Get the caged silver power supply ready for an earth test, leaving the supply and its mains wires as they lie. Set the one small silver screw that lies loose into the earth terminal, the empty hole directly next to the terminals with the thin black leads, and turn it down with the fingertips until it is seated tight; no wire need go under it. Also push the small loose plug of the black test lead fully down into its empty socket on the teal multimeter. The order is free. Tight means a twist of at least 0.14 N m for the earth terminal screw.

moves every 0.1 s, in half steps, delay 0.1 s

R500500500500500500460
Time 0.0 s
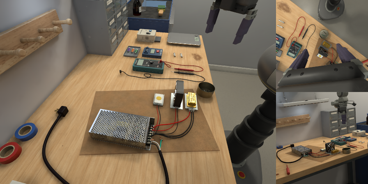C543 R573549374500600500554500416094e629427370

R486504504499504503460
R466510512497508508460
R436520523497514517460
R407528532496520524468
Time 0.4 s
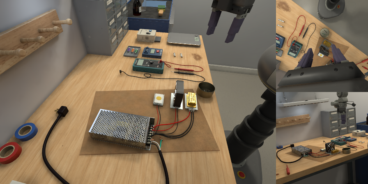C543 R570550375497600499552501414054e628428370

R386534540494526529500
R374536543493530532500
R370536547494530534500
R370536547495530536500
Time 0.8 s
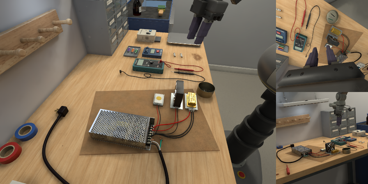C543 R550556382481598497538504408030e618434374

R371534549493530536500
R370536547493530536500
R371536549493530536500
R372536546495530536500
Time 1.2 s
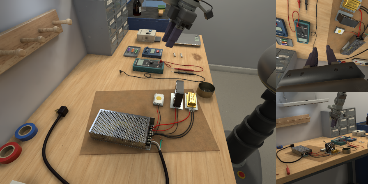C543 R528562390462592498520506402030e607443381

R376542547494530534500
R381550547495528531500
R388562543494524529500
R393572541497520526500
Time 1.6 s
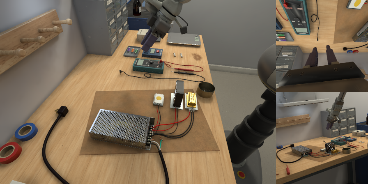C543 R506571398446584503502504400030e596456388

R406574535495518522500
R418570532498516519500
R435558526497512517500
R449544519500508513500
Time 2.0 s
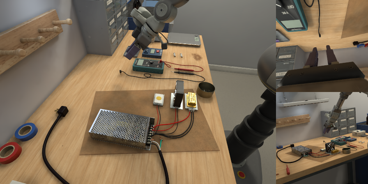C543 R490583404437577507491501400030e586475393

R468528513500506509500
R483514506
hold
hold
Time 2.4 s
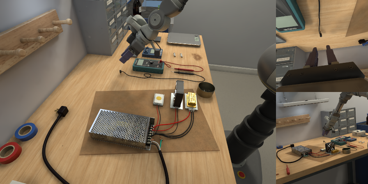C543 R485588406434575509488500401030e583484394

hold
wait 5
R496514500498500501490
R489530501
R486546502
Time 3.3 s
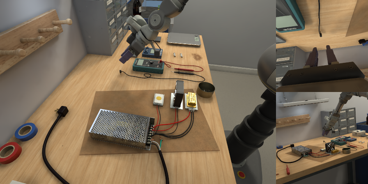C543 R484589406433574509487500401030e583485394

R481548502
R481550502
R478548501
R479542503
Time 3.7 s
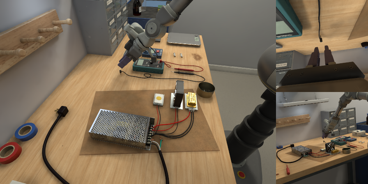C543 R481597406434574508488500401020e581494394

R483532501
R489518501
R496508500
hold
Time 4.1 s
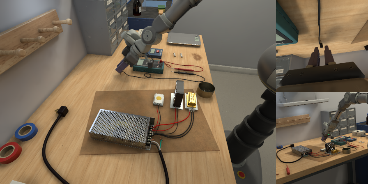C543 R478603406434574508487499401020e579502393

R500500500500500500480
hold
hold
hold
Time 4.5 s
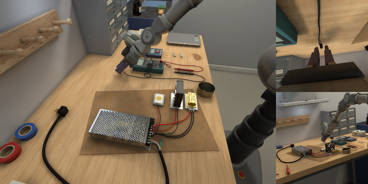C543 R478604406434574508487500401020e579503393

hold
hold
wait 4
R505478502
R512456501
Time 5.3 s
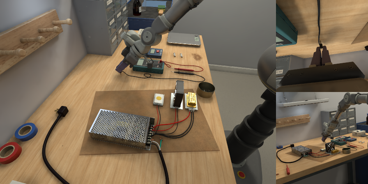C543 R478604406434574508487500401008e579503393

R519426502
R529414502
R546418505500504500500
R566434509499506498500
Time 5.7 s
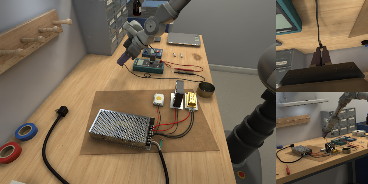C543 R481592407433574508487500401008e581492394

R590460513499510498500
R604480515499512498500
R615494515499516498500e543438540
R619500515499516498500
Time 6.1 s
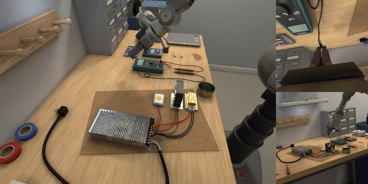C543 R497585409434574512481500402008e587477399

R621502514499516498500
R618506516499514498500
R603520514499512498500
R584534510
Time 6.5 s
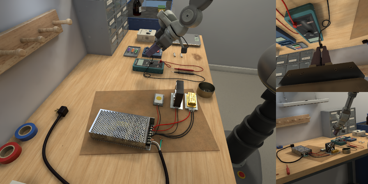C543 R517585412435574518472499404008e595468406

R561542507
R540538506
R521526503
hold
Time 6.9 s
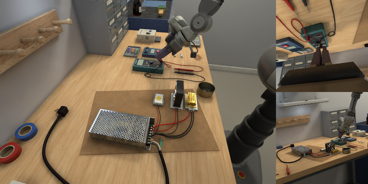C543 R527591413436574519470499405008e597470411

hold
R502500499
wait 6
R500504500
R500508500
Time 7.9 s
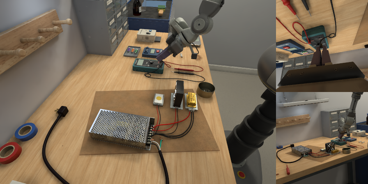C543 R528592413436574519470499405008e597471412

R502510499
R502510499
R502510499
R500508500
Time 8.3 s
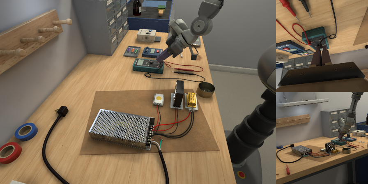C543 R528594413436574519470499405008e596472413

R500508500
R500506500
R500506500
R500504500
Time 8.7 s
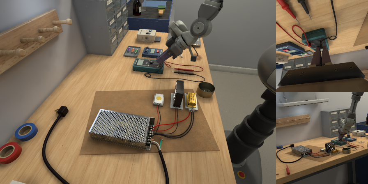C543 R528596413436575519470499405008e596474413

R500504500
R500506500
hold
hold
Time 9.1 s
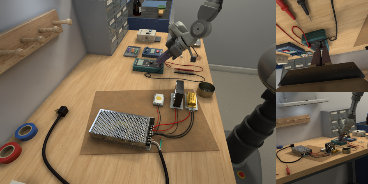C543 R528597413436574519470499405008e595474413

hold
R500506500
R500510500
R500514500
R500516500
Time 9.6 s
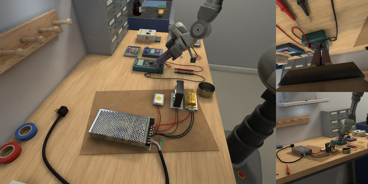C543 R528597413436574519470499405008e595475413

R500516500
R500518500
R500518500
R500514500
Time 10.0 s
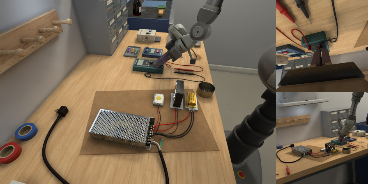C543 R528599413436574520470499405008e594477413

R500514500
hold
hold
R500508500
R500502500
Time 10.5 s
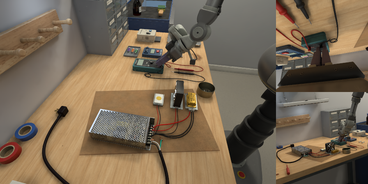C543 R528599413435574520470499405008e594477414

R500498500
R500496500
R502494499
hold
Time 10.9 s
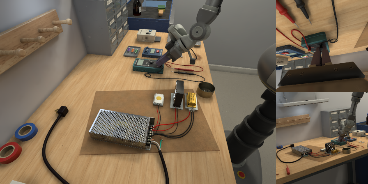C543 R528599413436575519470499405008e594477413

R502496499
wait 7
R500498500501500502518
hold
hold
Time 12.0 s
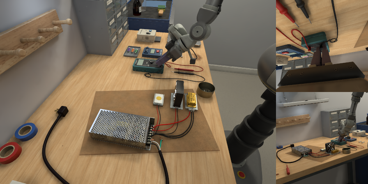C543 R528599413436574520470500405008e594476413

hold
hold
hold
hold
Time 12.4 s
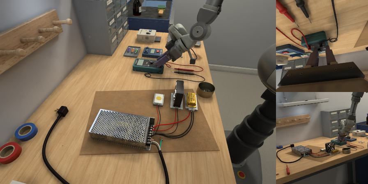C543 R528599413436574520470500405026e594476413

hold
R512482497e510482502
R519458493e519460498
R523424494e533428489
R521402493e542410476
R517396494e546406470
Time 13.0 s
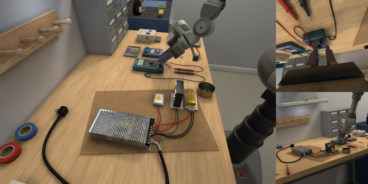C543 R530593412436574520470499405026e597471413

R512406492499500498485e544416466
R505436478e526442466
R499466456500500500500e504470461
R496484425502500504500e484486450
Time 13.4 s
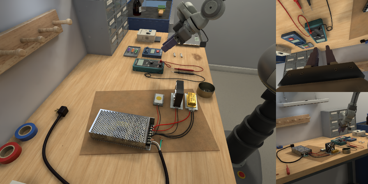C543 R533576411436574520470499405026e604456408

R494490401e475492437
R494490382503500505500e470494426
R492494374e469498419
R493496371503500505500e467504416
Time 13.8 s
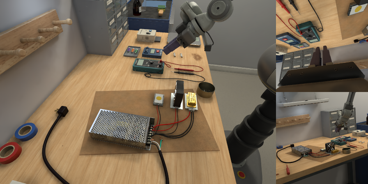C543 R532574396434573520470499405011e601454398

R493498371503500505500e467508416
R493498371503500507500e469512415
R492498369503500507500e474514415
R492498369e476518416
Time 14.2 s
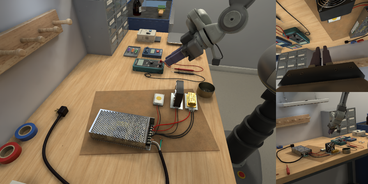C543 R531574373432570521470500405011e596455383

R493498371503500505500
R493498371503500505500
R493498371502500508500
R495502370502500508500
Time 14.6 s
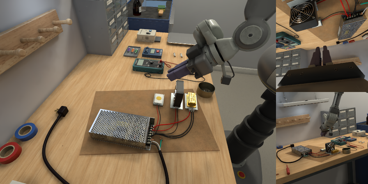C543 R529573351429567522470500405011e592458368

R495506375e486536423
R494522384503500505500e481550427
R493538395503498505500
R495554414
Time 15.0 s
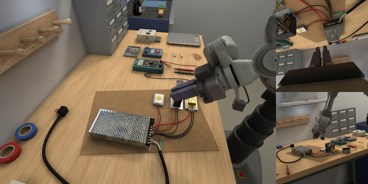C543 R528575329427564523470500405011e590464354

R497560433500498504500
R498554453500500504500
R497542466
R499524478
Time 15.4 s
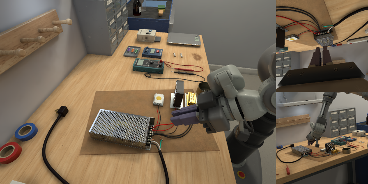C543 R528584315425562524470500405011e586476344

hold
hold
hold
R500500500
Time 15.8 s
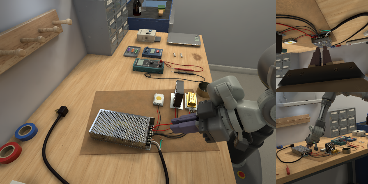C543 R528587313425562524470500405011e586479341

R500510500e497512503
R500526500e497528503
R501544502e498544501
R501554502e499554498
R503554501e500554500
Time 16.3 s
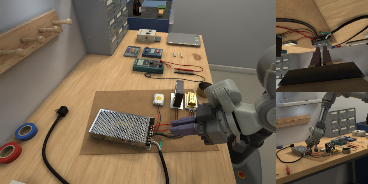C543 R527591313425562524470500405011e585483341

R502546499e501548502
R500528500e502530504
R500510500
hold
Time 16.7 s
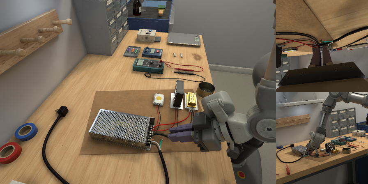C543 R528600313425562524470500405011e586492342

hold
hold
hold
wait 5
R493510499
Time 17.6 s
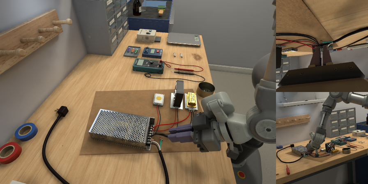C543 R528600313425562524470500405011e586492342

R487522500
R481532498
R481534498
R482530499
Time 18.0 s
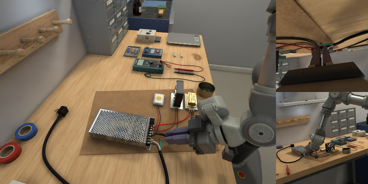C543 R525604313425562524470500405011e585495341

R487524501
R492514506
R497506508
R499502512
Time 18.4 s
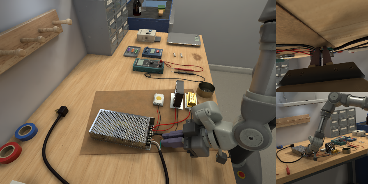C543 R523608313425562524470500405011e584499340

R498500510
R494500507
R492500506
R489500505
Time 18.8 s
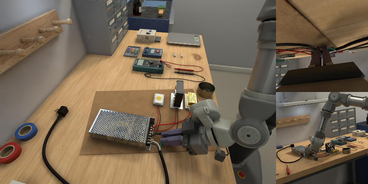C543 R522608314425562523470500405011e583499341

R491500504
R492500502
hold
R498500501
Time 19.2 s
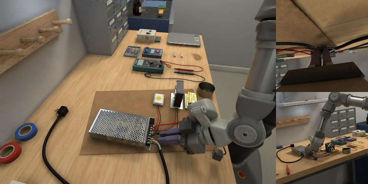C543 R521608315425562524470500405011e583499342

hold
hold
hold
hold
hold
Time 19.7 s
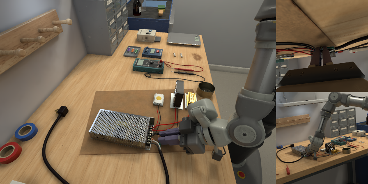C543 R521608315425562524470500405011e583500342

hold
hold
R500500500500500500495
hold
